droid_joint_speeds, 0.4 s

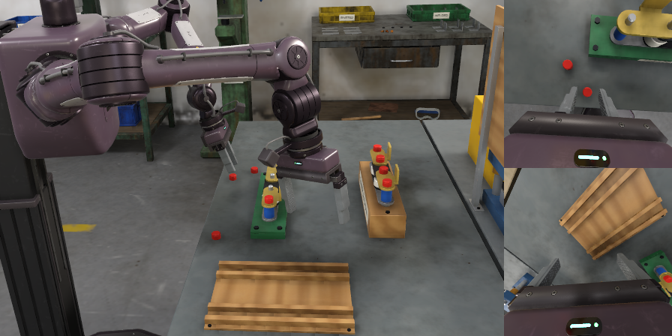R joints 123 55 -125 90 -76 11 78, 550 -366 182, 16 -5 -99, -69 71 -15, 110. L joints 102 54 -122 130 -58 -26 -30, 408 174 46, 34 -7 -94, -18 -98 0, 41. Torso joints 713. Base. Camera 387 -1262 684, 5 91 -41, 100 -7 -4

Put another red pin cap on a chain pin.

[-0.01, 0.00, 0.00, 0.00, 0.01, -0.01, 0.00, 0.00, -0.11, -0.05, -0.14, -0.10, 0.22, -0.12, -0.12, 0.63, 0.004, 0.000, 0.000, 0.000]
